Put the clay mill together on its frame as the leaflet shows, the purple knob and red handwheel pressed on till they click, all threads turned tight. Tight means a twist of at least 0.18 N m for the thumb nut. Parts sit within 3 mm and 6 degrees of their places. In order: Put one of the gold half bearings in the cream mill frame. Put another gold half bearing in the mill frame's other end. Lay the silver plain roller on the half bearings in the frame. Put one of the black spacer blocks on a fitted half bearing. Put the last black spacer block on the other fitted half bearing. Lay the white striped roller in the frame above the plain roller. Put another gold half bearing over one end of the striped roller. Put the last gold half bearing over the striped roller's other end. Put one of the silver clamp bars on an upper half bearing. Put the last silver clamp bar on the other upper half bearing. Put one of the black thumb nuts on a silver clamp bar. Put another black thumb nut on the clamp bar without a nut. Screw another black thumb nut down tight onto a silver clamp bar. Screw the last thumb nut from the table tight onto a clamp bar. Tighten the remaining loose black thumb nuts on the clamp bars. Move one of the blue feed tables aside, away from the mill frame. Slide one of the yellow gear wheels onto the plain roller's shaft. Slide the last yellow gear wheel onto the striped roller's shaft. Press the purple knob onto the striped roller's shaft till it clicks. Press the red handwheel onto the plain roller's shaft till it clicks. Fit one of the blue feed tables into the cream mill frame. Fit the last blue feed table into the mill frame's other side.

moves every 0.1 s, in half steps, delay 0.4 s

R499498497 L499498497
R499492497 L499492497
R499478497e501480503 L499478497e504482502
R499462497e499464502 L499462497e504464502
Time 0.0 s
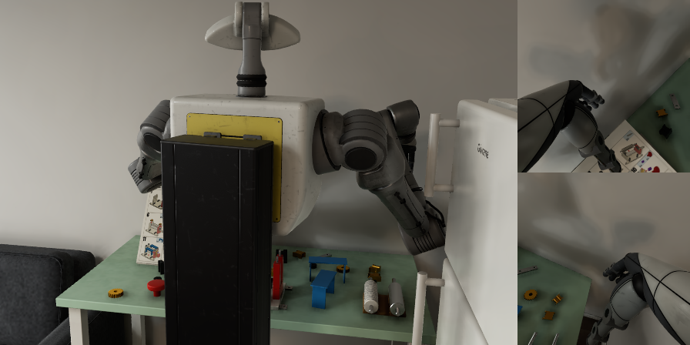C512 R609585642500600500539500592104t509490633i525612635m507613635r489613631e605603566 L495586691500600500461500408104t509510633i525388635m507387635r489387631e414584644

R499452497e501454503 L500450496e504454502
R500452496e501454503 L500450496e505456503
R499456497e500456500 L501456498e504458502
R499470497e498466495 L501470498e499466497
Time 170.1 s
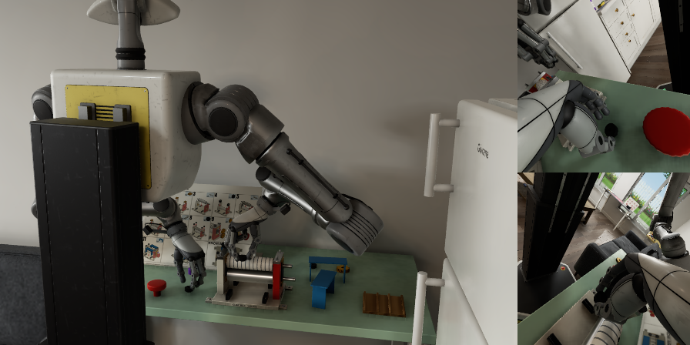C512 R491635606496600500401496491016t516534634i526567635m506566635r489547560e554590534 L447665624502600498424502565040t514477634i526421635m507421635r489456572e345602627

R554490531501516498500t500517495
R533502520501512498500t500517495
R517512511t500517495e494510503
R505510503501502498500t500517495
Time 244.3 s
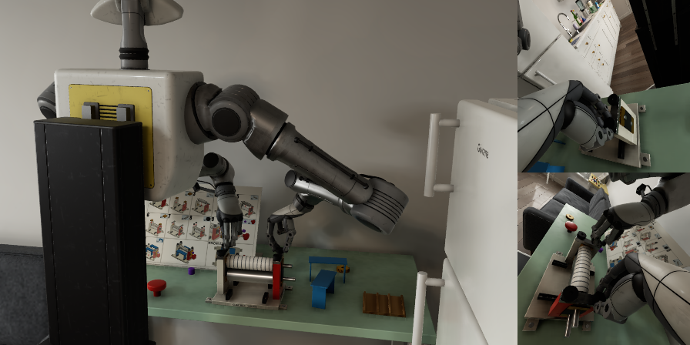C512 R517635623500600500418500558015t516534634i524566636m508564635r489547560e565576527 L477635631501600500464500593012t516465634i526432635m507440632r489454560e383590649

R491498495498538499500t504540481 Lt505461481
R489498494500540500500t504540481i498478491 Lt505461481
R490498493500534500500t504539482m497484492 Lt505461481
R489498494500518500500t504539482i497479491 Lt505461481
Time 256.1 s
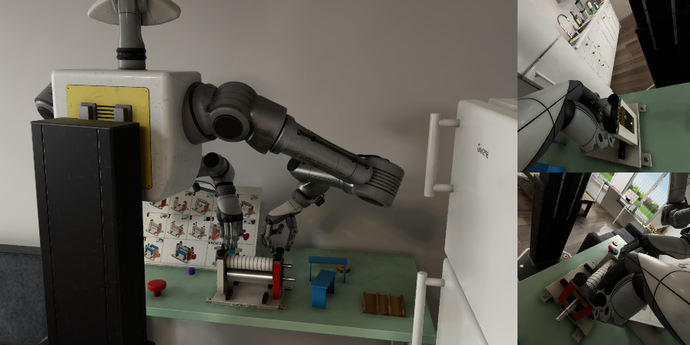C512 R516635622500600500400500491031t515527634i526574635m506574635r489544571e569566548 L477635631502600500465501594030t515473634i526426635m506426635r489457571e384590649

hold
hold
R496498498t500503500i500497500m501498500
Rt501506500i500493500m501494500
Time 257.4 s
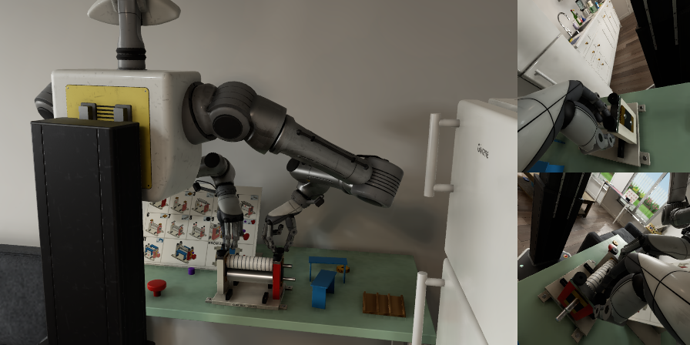C512 R516636622500600500400500491018t515530634i526565636m507564635r489544571e569566548 L477635631500600500464500593030t515473634i526426635m506426635r489457571e385590649

R496496495500522500500t505541481r500500497
R497498494500534500500t505541480i494479491r500501497
R498498495500538500500t505542480r500501497
R496498495500540500500t505542480r500501497
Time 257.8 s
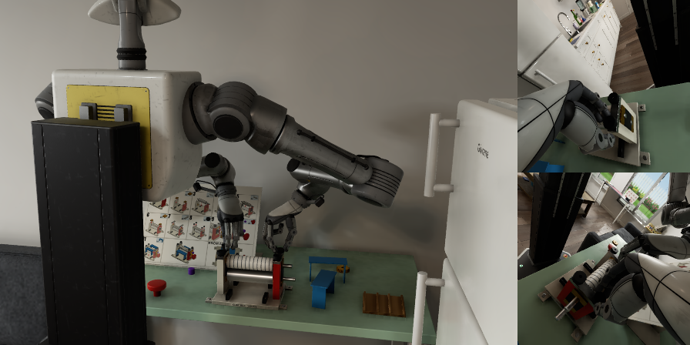C512 R516636623500600500400500493015t516533634i528564635m509564634r489544566e569566548 L477636632500600500464500593030t515473634i526426636m506426635r489457571e385590649

R496498495500540500500t505541480
R496498495500540500500t506542480r500501498
R496498495500540500500t506542480i495480491
R496498495500540500500t506542480r500502499
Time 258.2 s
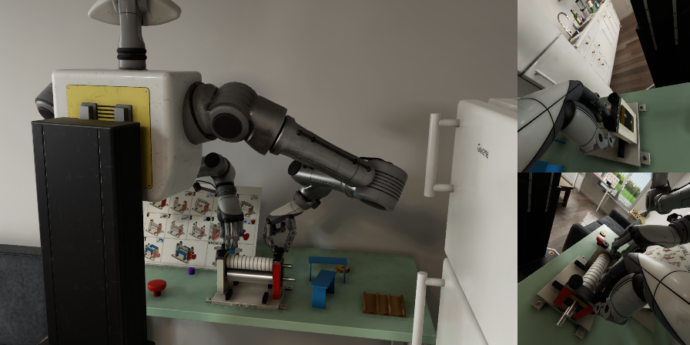C512 R517636623500600500402500519016t516532634i527564635m510564634r489545562e570567541 L477635632500600500464500593030t515473634i526426636m506426635r489457571e385590649

R494498494500540500500t506542480m496481490
R494498494500540500500t506542480
R494498494500542500500t506542480
R495498493500542500500t506542480
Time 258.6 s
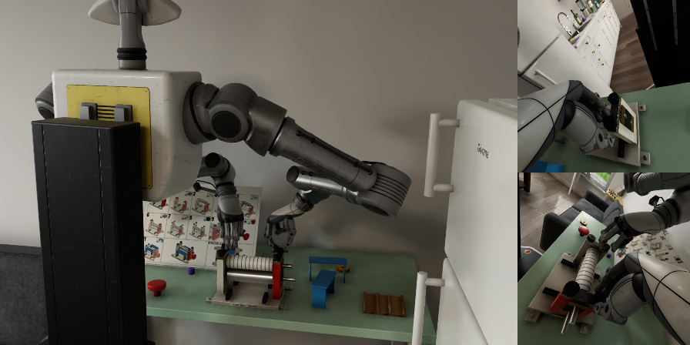C512 R517636623500600500410500543016t516532634i527564635m510565635r489546560e569568535 L477636632500600500464500593030t515473634i526426636m506426635r489457571e385590649

R495498493500542500500t506542480
R496498495500542500500t506542480i496481492m494479489
R496498498500540500500t506541480m494478488
R498498499501540498500t507541480i496484493m494477488
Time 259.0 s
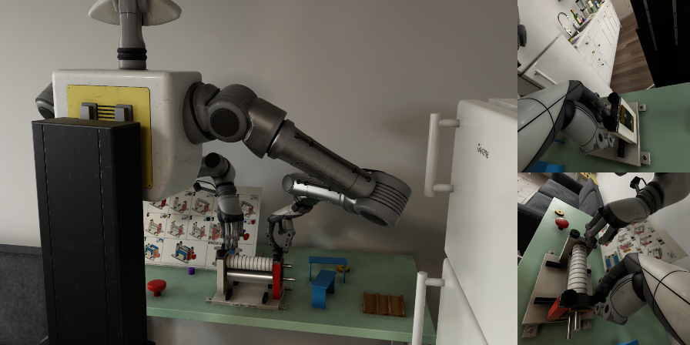C512 R517636623500600499428500569016t516532634i526563635m512566635r489547560e566573526 L477635632500600500464500593030t515473634i526426636m506426635r489457571e385590649

R498498499501540498500t507541480
R496498500501532498500t506540480i494483492m504485492
Rt506540480m506486493 L496498500
Rt506539481i495481492m504483492
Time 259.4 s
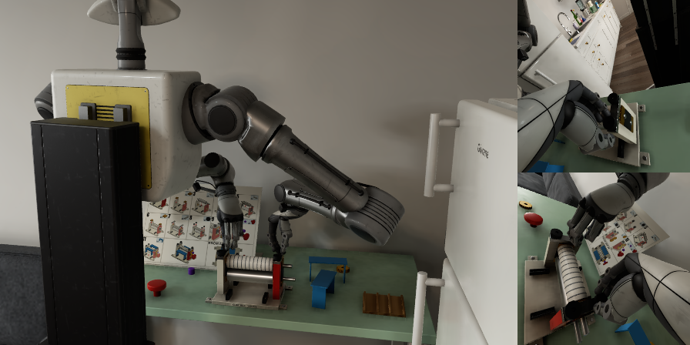C512 R517636622499600499451500587012t516534634i528562635m502562633r489547560e560581519 L477635631500600500464500593030t515473634i526426636m506426635r489457571e385590649

Rt505539481m499479490
Rt505540481
R496498498500500500500t505540481m499480490
Rt505540480
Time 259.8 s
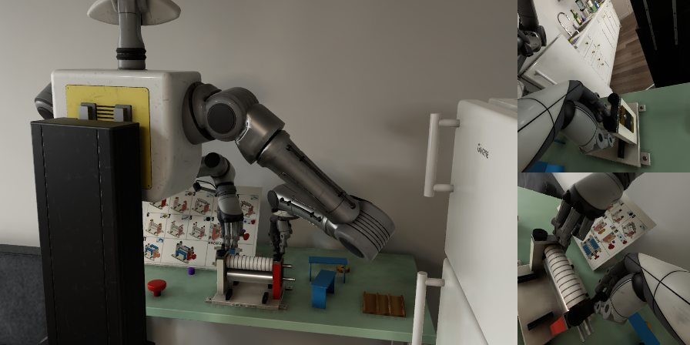C512 R517636622500600500462500593014t516534634i527564635m507566635r489547560e556586517 L477635631500600500464500593030t515473634i526426636m506426635r489457571e385590649

Rt505539481
R497498501t505539481
R498498499500500500500t505539481
Rt505540481
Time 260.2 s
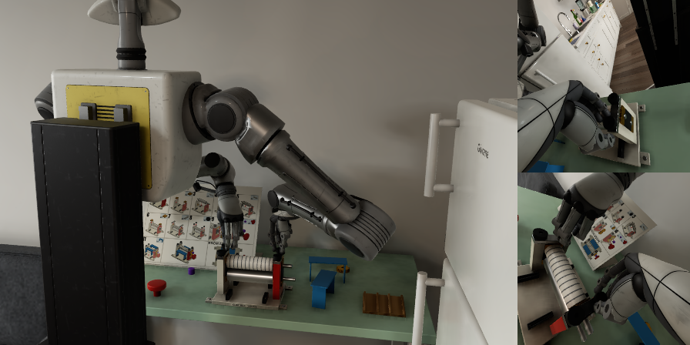C512 R517636622500600500462500592012t516534634i529562635m503564634r489547560e556586517 L477635631500600500464500593030t515473634i526426636m506426635r489457571e385590649

Rt505539480i493481491
Rt504539481
Rt503534485i495483493m503482491
R497498501500504500500t501515495i499492497m502493497
R496498503500506500500t500500499i501499500m501500500
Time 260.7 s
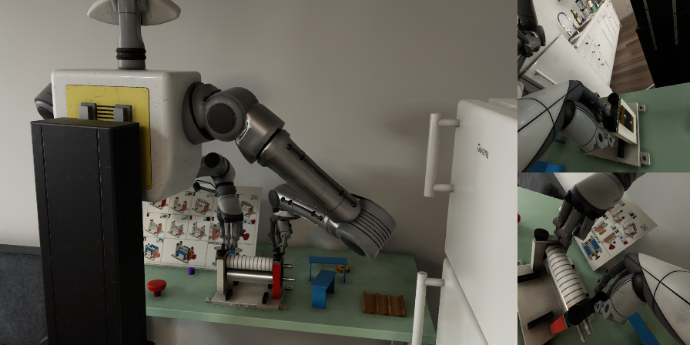C512 R517636622499600500461500592012t516534634i529562635m502563634r489547560e557585517 L477635631500600500464500593030t515473634i526426636m506426635r489457571e385590649

Rt500499500i501500500m500501500
R496496500501504498500i500501500
Rt500501500i500501500m499501500
R496498498t500500499i500503500m499502500
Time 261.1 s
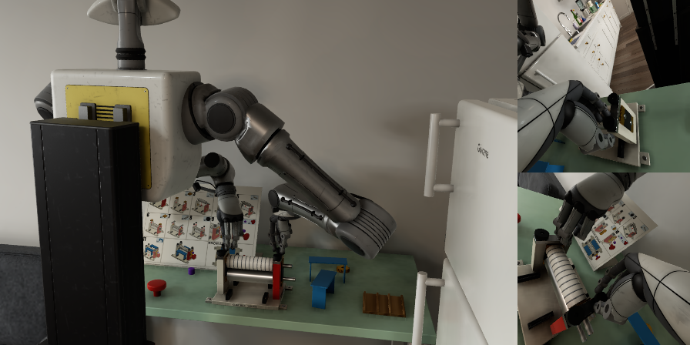C512 R517636622499600500461500592013t516534634i528563635m502564634r489547560e557585517 L477635631500600500464500593030t515473634i526426636m506426635r489457571e385590649

Rt500497499i500508499m500506500r500499502
Rt499494500i499512500m502510501r500497506
Rt499494501i498510501m502509501r500497507
Rt499497501i498505501m503505501r500498507
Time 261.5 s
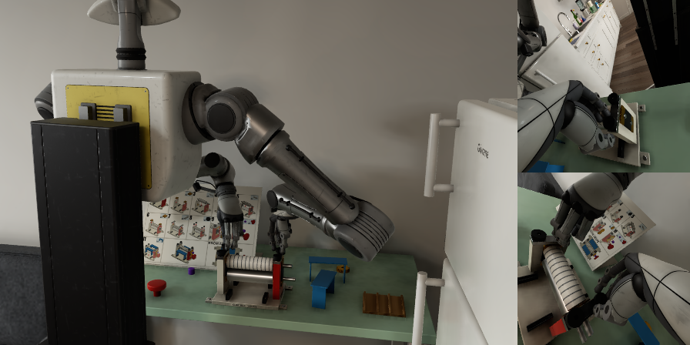C512 R516635622500600500463500593018t515530634i528564635m502565635r489547560e556586517 L477635631500600500464500593030t515473634i526426636m506426635r489457571e385590649

Rm503502500r500499505
hold
Rm502500500r500500502
Rm501500500
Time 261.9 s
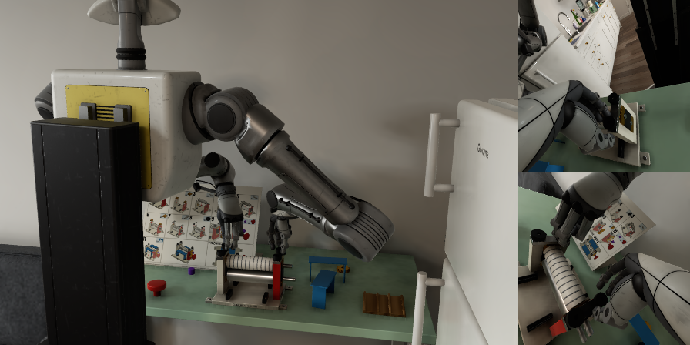C512 R516635622500600500463500593035t514524634i527577636m503576636r489544567e556586517 L477635631500600500464500593030t515473634i526426636m506426635r489457571e385590649

hold
R498496499
R498486499
R498474499
R496464498
R496456498
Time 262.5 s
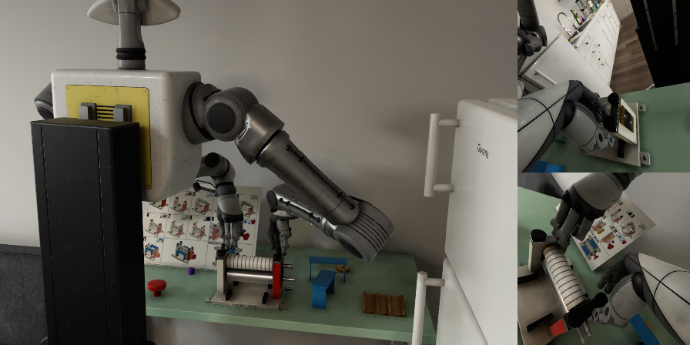C512 R516635622500600500463500593036t514524634i526577636m507577636r489543571e556586517 L477635631500600500464500593030t515473634i526426636m506426635r489457571e385590649

R497466501
hold
hold
hold
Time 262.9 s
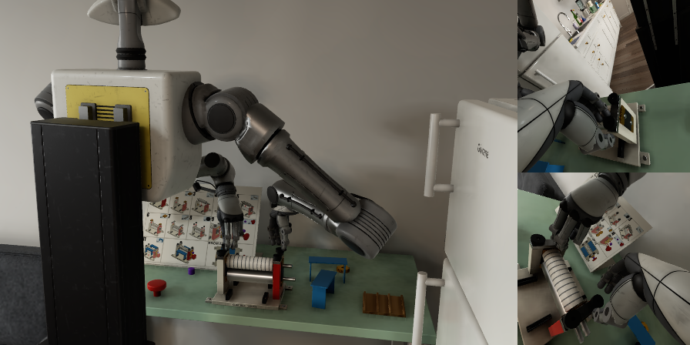C512 R516630622500600500464500593036t514524634i526577636m507576636r489543571e558584517 L477635631500600500464500593030t515473634i526426636m506426635r489457571e385590649

R496498498
hold
hold
R499496497
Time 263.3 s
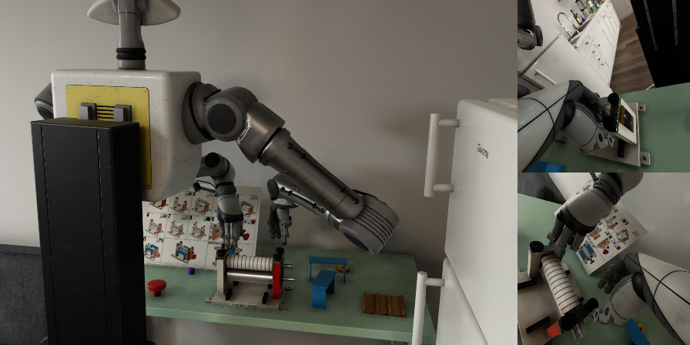C512 R516627622500600500463500593036t514524634i526577636m507576636r489543571e559583518 L477635631500600500464500593030t515473634i526426636m506426635r489457571e385590649

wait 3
Ri500501500
Rt499494501i500508502m500504501r500499503
Rt497483501i499517502m500515501r500497519
Rt496472500i499527500m500527501r498520549
Rt496473497i499525497m500528499r497557554
Rt498483497i499516497m500520498r498570534
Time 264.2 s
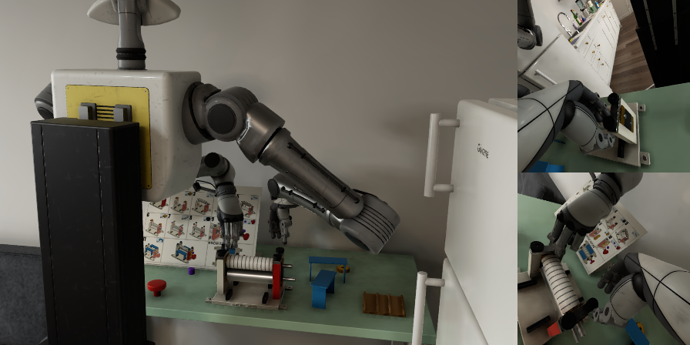C512 R517627622500600500463500593039t514523635i526580636m507577636r489543572e559583518 L477635631500600500464500593030t515473634i526426636m506426635r489457571e385590649

Rr502540510
Rr502517498
Rr501507498
R501498498499502502500t501506501i500495501m500497500r500502499 L495498497t500502500i500498500m500497500
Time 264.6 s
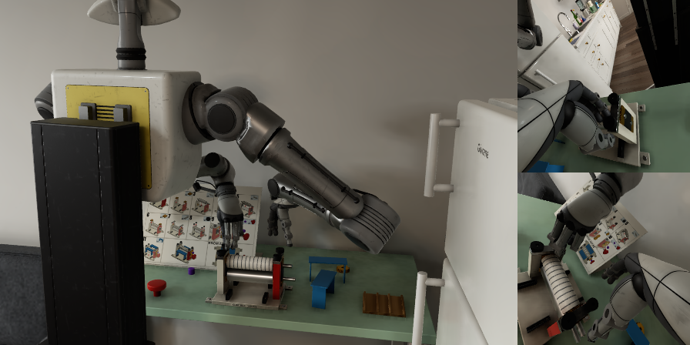C512 R517627622500600500463500593101t509492633i525610635m507609636r487594633e559583518 L477635631500600500464500593030t515473634i526426636m506426635r489457571e385590649

R506500497497508505500t501509501i500492501m500493500r500495500 L488498493i500497500
R512502495493514510500t502511500i500490500m500490500r500491500 L484498491
R518500496490520515500t502510500i500490500m500490500r500490500 Lt500501500
R523500494489524517500t502510500i500490500m500490500r500490500 L496496495
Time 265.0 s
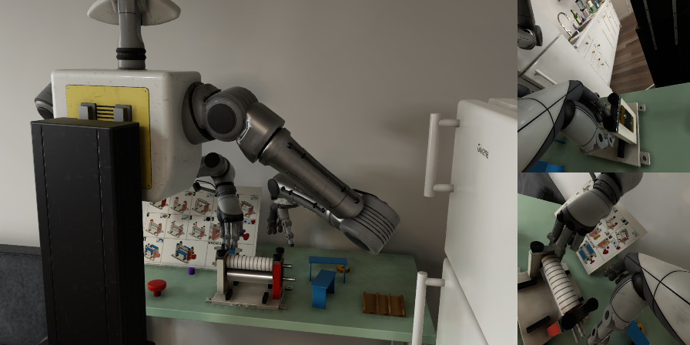C512 R517626622500600500464500593104t509490633i524612635m507612635r489611631e559583518 L477635631500600500464500593030t515473634i526426636m506426635r489457571e385590649

R526502494486528517500t502510500i500490500m500490500r500489500
R528504495485528519500t502511500i500490499m500489500r500489500 L498492499
R528502495487528520500t502511500i501490499m500489500r500489500 L496480500
R527504492488528518500t502511500i501490500m500489500r500490500 L486472504500498500500
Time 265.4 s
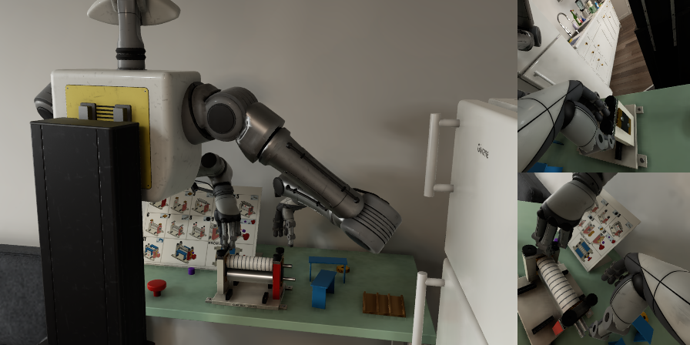C512 R520627621490599494475503597079t511504634i524598636m507600635r489600631e559582517 L475635630500600500464500593035t514475634i526423636m506423635r489457571e383591649

R525504491486528517500t501509500i500489500m500490500r500490500 L468472508500494500500
R527502492485530519500t500503500i500496500m500495500r500495500 L444476515500488500500
R527502492487530520500t500501500i500496500m500495500r500495500 L421478524500484500500
R525504491488528518500t500502500 L406480531500480500500
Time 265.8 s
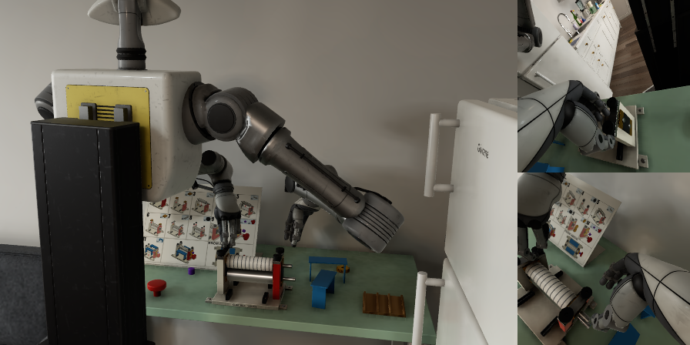C512 R526628620474596488494511599052t513518634i525585635m507586635r489586631e560581515 L475632630500600500464500593035t514475634i526423636m506423635r489457571e383590649

R525504491488528518500t500501500i499500500m499500500 L401482533499480502500
R527504492488528518500t501513498i499494499m500497499 L399490532499478502500
R528504490488528518500t500501500i500499500m500499500 L402504531500478500500e396492474
R528504490487528520500t500505500i500497500m500498500 L402522531500480500500e399494464
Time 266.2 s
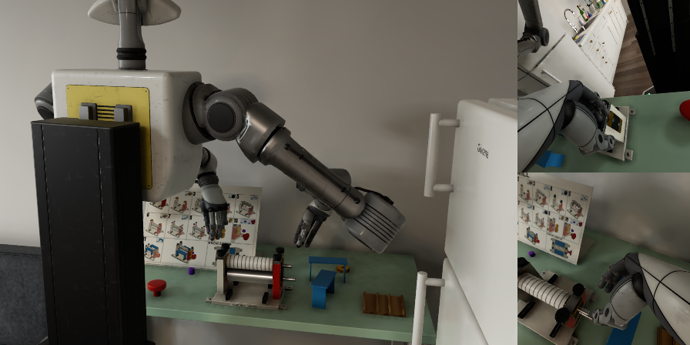C512 R532629618455588486516523596037t514523634i525576635m507577635r489577631e560580512 L459627636501600501453500588035t514475634i526423636m506423635r489457571e364588650

R526504489487528520500t499495501i501502501m500500501 L404536530499480502500e405492460
R525504491488528518500 L407542529499482502500e415490459
R527504492488530518500i500502500 L412544528500482500500
R526506489487530520500 L420540525500484500500
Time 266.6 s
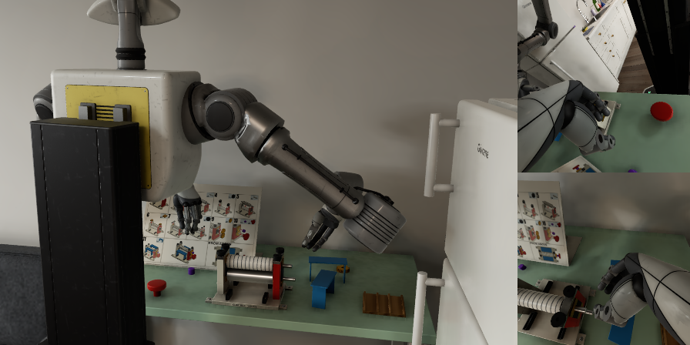C512 R538630616440579489531536588030t515529634i525574635m507575635r489576631e560579510 L438628643501600501440500580035t514475634i526423636m506423635r489457571e341586645

R526506489487528520500 L437530520502486501500
R526506489487528520500 L457520513502490501500
R526504489488528518500 L479510505
R526504489490528519500
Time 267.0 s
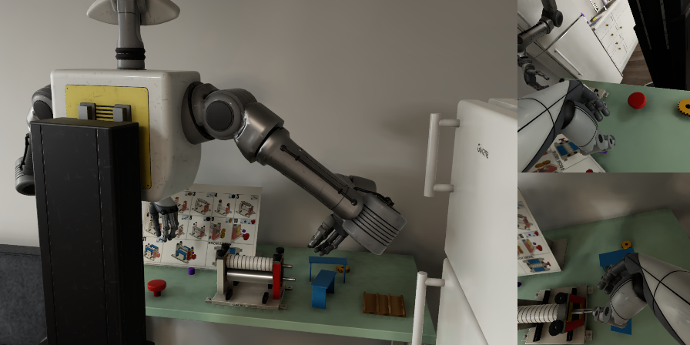C512 R543631615428570496542547578033t515526634i525575635m507575636r489576631e559579508 L421636648501600500430501572035t514475634i526423636m506423635r489457571e327585638

R526504489489528521500
R525506488489528521500
R523506487487528520500e492508494
R523504487487528520500
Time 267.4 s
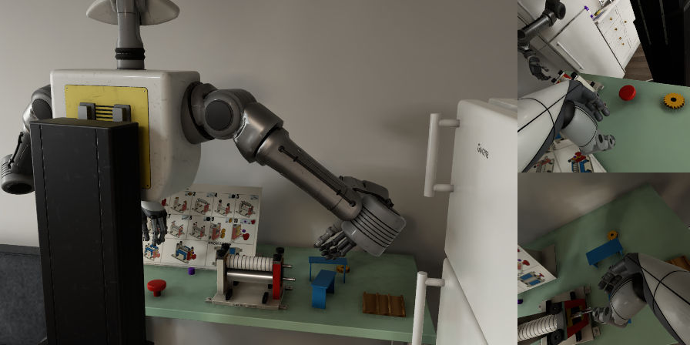C512 R549632613418556508549562561034t514526634i525576635m507575636r489576631e558579506 L414640651500600500426500568035t514475634i526423636m506423635r489457571e319583633

R525504488489528521500
R525506488490528519500
R520508488489528521500
R517514486489528521500
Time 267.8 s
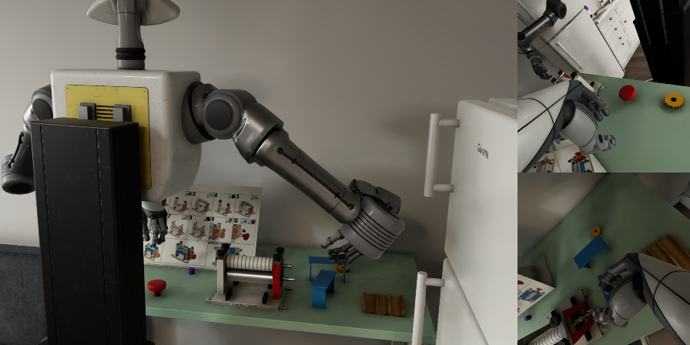C512 R553633612413546519549574546034t514526634i525576635m507575636r489576631e557580505 L414640651500600501426500568035t514475634i526423636m506423635r489457571e319583633

R512524486490528522500
R509530487490528522500
R505536487489528521500
R503540486489528521500
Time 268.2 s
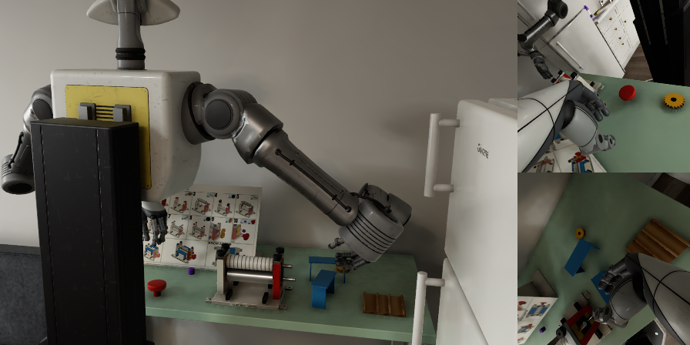C512 R559634610412534535544585529034t514526634i525576635m507575636r489576631e556581503 L414640651500600501426500568035t514475634i526423636m506423635r489457571e319583633

R502540488490528522500
R502540488490528522500
R503540486489526521500
R500536487491524520500
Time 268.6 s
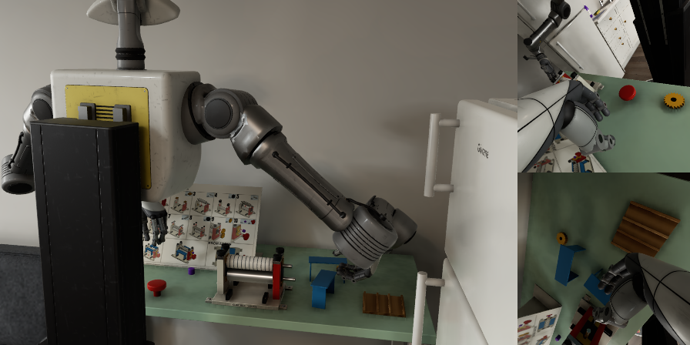C512 R561642608418522552532594512034t514526634i525576635m507575636r489576631e552585501 L414640651500600501426500568035t514475634i526423636m506423635r489457571e319583633

R500528491493520517500
R496524495494516511500
R489522499496510507500
R487518500498506504500
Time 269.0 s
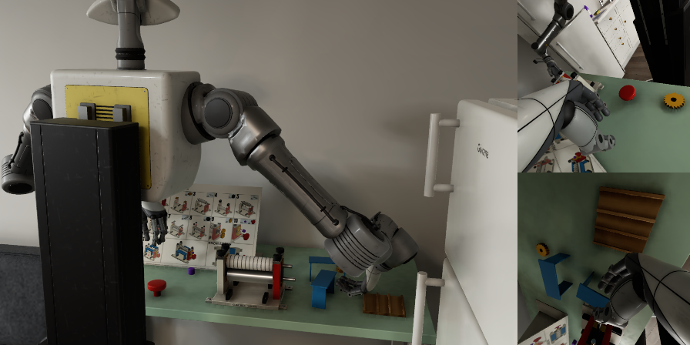C512 R562650606425514565519598501034t514526634i525576635m507575636r489576631e549588501 L414640651500600501426500568035t514475634i526423636m506423635r489457571e319583633

hold
hold
hold
R498498499
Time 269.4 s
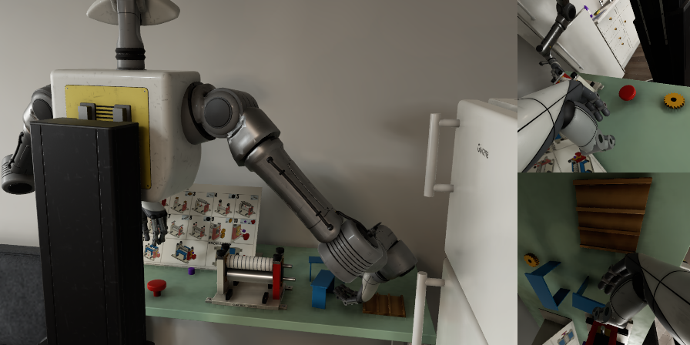C512 R561656606432510572511599496034t514526634i525576635m507575636r489576631e545592501 L414640651500600501426500568035t514475634i526423636m506423635r489457571e319583633

hold
R500498500
L499500497
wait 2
R489498503t500501500m500498499r500499500
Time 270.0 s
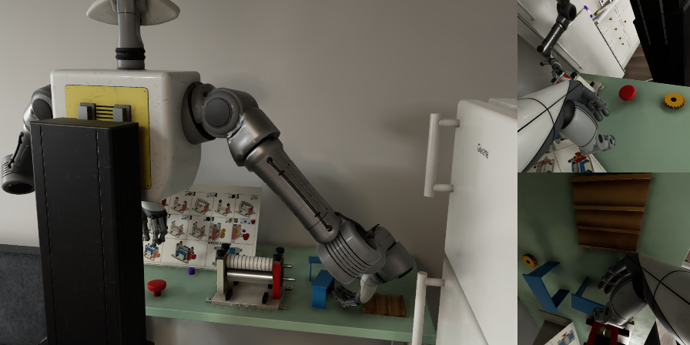C512 R561656606432510573511599496034t514526634i525576635m507575636r489576631e545592500 L414640651500600501426500568035t514475634i526423636m506423635r489457571e319583633

R478498507t501504500i500496500m500495499r500495500
R473498508t501505500m500495500r500495500
R473498508i500496500m500496500r500495500
R476498507t501504500i500496500m500496500r500495500
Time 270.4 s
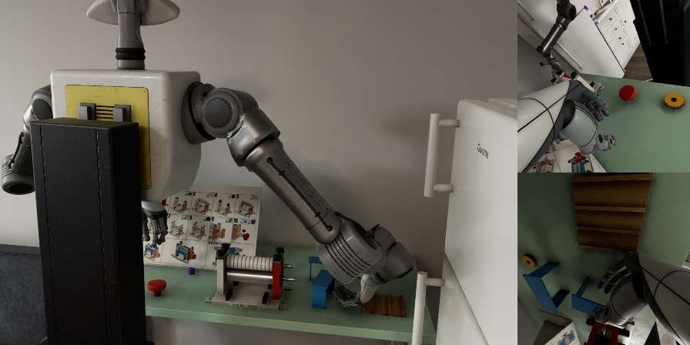C512 R561656606432510573511599496033t514526634i525576635m507575636r489576631e545592501 L414640651500600501426500568035t514475634i526423636m506423635r489457571e320583633

R482498504i500496500m500495500r500495500
R488498501t501503500i500496500m500496500r500494500
Rt501503500i500496500m500495500r500494500
Rt501503500i500496500m500495500r500494500
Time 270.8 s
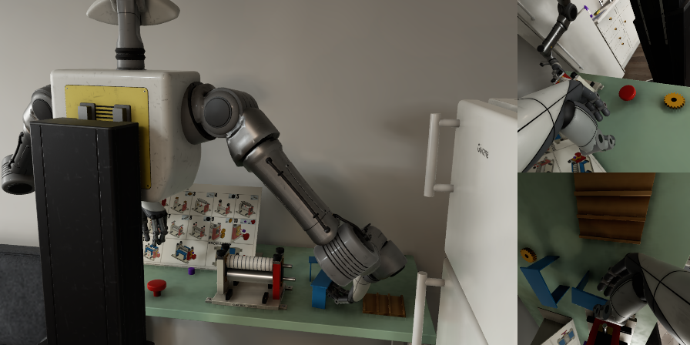C512 R556656608432510572511599496024t515531634i525571635m507570635r489570631e544593500 L414640651500600501426500568035t514475634i526423636m506423635r489457571e320583633

R498498499t501504500i500495500m500495500r500494500
Ri500495500m500495500r500494500
Rt501504500i500495500m500495500
Rt501504500i500495500m500495500
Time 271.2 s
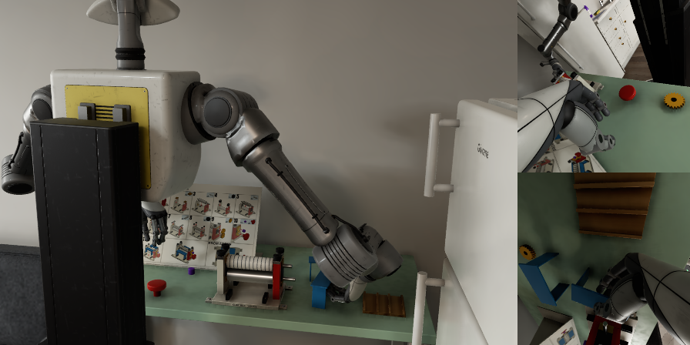C512 R554656609432510572511599496014t516534634i525566635m507563635r489563632e543593500 L414640651500600501426500568035t514475634i526423636m506423635r489457571e320583633

Ri500495500
Rt500506499i499497499m500498499r500498500
Rt502522491i498489495m499494496r500496500
Rt504536481i496482490m499489493
